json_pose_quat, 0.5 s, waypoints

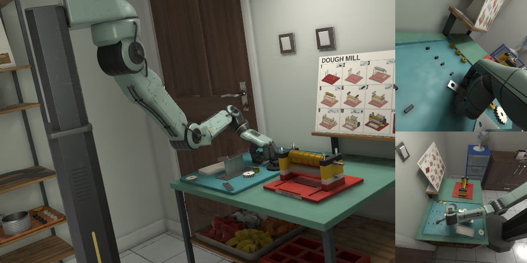R 645 252 762, 3 -5 -100, 54 -84 5, 17, tips 22 31 129, 23 81 130, 8 53 90, -13 48 80. Base. Camera -165 -1314 1300, 31 93 -20, 92 -35 -16
{"arm": {"position": [0.645, 0.252, 0.762], "rotation": [0.026, 0.960, 0.279, 0.008], "gripper": 0.017, "thumb": [0.022, 0.031, 0.129], "index": [0.023, 0.081, 0.130], "middle": [0.008, 0.053, 0.090], "ring": [-0.013, 0.048, 0.080]}, "base": [0.000, 0.000, 0.000]}

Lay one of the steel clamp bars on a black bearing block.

{"arm": {"position": [0.645, 0.252, 0.759], "rotation": [0.025, 0.960, 0.280, 0.009], "gripper": 0.010, "thumb": [0.022, 0.036, 0.129], "index": [0.024, 0.076, 0.130], "ring": [-0.013, 0.049, 0.079]}}
